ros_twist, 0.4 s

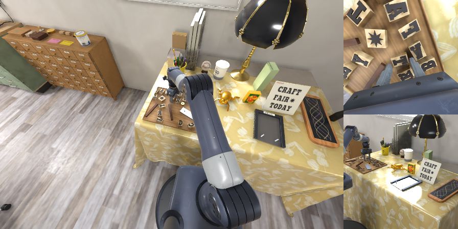R 614 325 33, 0 0 -100, 98 -22 0, 51. Base. Camera 10 174 751, 54 15 -83, 26 -96 0

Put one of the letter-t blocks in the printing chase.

twist: {linear: {x: 0.001, y: 0.001, z: -0.003}, angular: {x: 0.00, y: 0.00, z: 0.00}}
gripper: {position: 0.035}
cmd_vel: {linear: {x: 0.000, y: 0.000}, angular: {z: 0.000}}
